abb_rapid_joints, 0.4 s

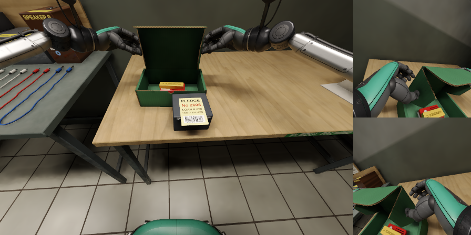R joints 103 51 -76 85 110 -28 38, 718 -101 177, 10 87 -48, 99 -2 17, 37, tips 14 21 124, 21 73 125, 4 73 125, -12 73 122, -27 75 109. L joints 110 54 -85 82 129 -29 22, 719 139 171, 8 -86 -50, -99 0 -16, 37, tips 14 -21 124, 21 -72 126, 4 -72 126, -12 -73 122, -27 -76 109. Torso joints 98. Base. Head 0 30. Camera 235 0 336, 65 0 -76, 0 -100 0
T_ROB_R: MoveAbsJ [102.8,51.1,-75.9,85.5,110.3,-27.6,37.5], vmax, fine, tool0;
T_ROB_R: g_MoveTo 36.6;
T_ROB_R: Set_thumb [13.9,21.0,124.3];
T_ROB_R: Set_index [20.7,72.5,125.2];
T_ROB_R: Set_middle [3.9,72.6,125.2];
T_ROB_R: Set_ring [-12.4,72.8,121.7];
T_ROB_R: Set_little [-27.3,75.1,109.1];
T_ROB_L: MoveAbsJ [109.6,54.3,-85.4,82.2,128.5,-28.8,21.8], vmax, fine, tool0;
T_ROB_L: g_MoveTo 36.6;
T_ROB_L: Set_thumb [14.1,-20.8,124.3];
T_ROB_L: Set_index [21.2,-72.4,125.5];
T_ROB_L: Set_middle [3.9,-72.3,125.6];
T_ROB_L: Set_ring [-12.3,-73.4,121.8];
T_ROB_L: Set_little [-27.3,-75.6,109.2];
Set_torso [98.2];
Set_base [0.0,0.0,0.0];
Set_head [0.0,29.7];

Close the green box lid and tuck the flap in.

T_ROB_R: MoveAbsJ [104.5,47.7,-78.1,84.8,105.9,-25.8,43.0], vmax, fine, tool0;
T_ROB_R: g_MoveTo 36.3;
T_ROB_R: Set_thumb [15.1,21.6,124.6];
T_ROB_R: Set_index [20.6,72.0,125.5];
T_ROB_R: Set_middle [3.9,72.1,125.2];
T_ROB_R: Set_ring [-12.4,72.7,121.7];
T_ROB_R: Set_little [-27.1,75.2,109.1];
T_ROB_L: MoveAbsJ [111.2,51.4,-87.7,82.7,124.9,-26.0,26.9], vmax, fine, tool0;
T_ROB_L: g_MoveTo 36.9;
T_ROB_L: Set_thumb [16.1,-20.8,124.3];
T_ROB_L: Set_index [21.1,-72.8,125.8];
T_ROB_L: Set_middle [4.0,-72.5,125.6];
T_ROB_L: Set_ring [-12.3,-73.5,121.8];
T_ROB_L: Set_little [-27.2,-75.5,109.2];
Set_base [0.1,0.0,0.0];
